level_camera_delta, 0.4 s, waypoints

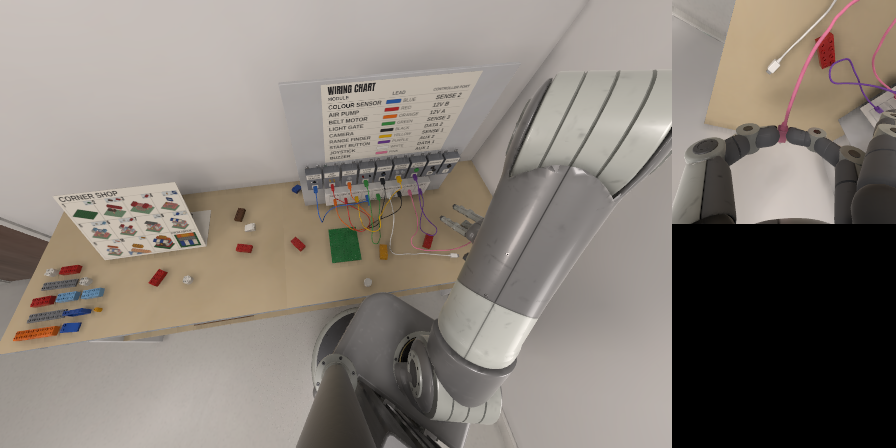R 502 737 336, 27 89 37, -64 -13 76, 7, tips 0 -18 157, 30 123 158, 0 13 160, -30 124 157. Base. Head 33 62. Camera 923, 0 88 47, 100 0 0

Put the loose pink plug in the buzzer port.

R464447544503440505493t500507496i500503497m500489494r500499500 B500500500 E499500
